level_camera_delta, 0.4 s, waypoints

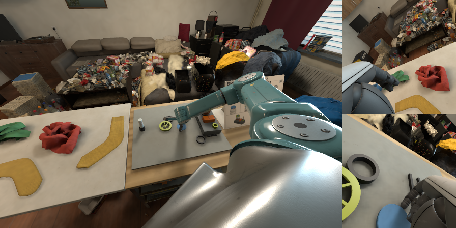R 69 578 475, -2 100 -4, 31 5 95, 37, tips 15 11 114, 15 82 114, 6 44 75. L -456 69 55, 0 100 0, 67 0 -75, 96, tips 15 12 123, 21 -106 124, 4 -106 125. Head -42 45. Camera 595, 0 70 71, 100 0 0

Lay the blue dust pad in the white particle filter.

R500503500500500500496t501505493i501496494m500500500 L500500501500500500500 E500500
